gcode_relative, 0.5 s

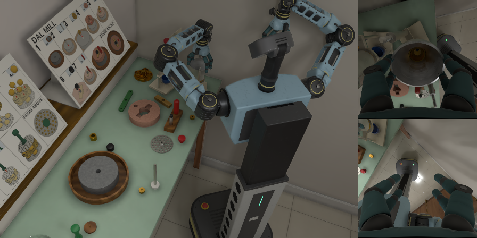R 342 -182 421, 0 1 -100, 9 -100 -1, 65, tips 19 -41 131, 19 41 131, -19 40 131, -19 -41 131. L 505 112 210, 0 0 -100, -75 -66 0, 91, tips 19 54 132, 19 -53 133, -19 -53 133, -19 53 133. Base. Camera -866 666 1386, 64 -22 -73, -27 -96 4

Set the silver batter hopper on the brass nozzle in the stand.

T1 G91 G1 X0.0 Y0.0 Z0.0 A0.0 B0.0 C0.0 S65.2
T2 G91 G1 X-0.5 Y0.7 Z-4.5 A0.0 B0.0 C0.0 S98.1
T2 M100 (thumb) 0.4 41.6 1.7
T2 M100 (index) -1.0 -61.5 10.8
T2 M100 (middle) -1.0 -62.6 11.8
T2 M100 (ring) -1.0 61.4 10.9
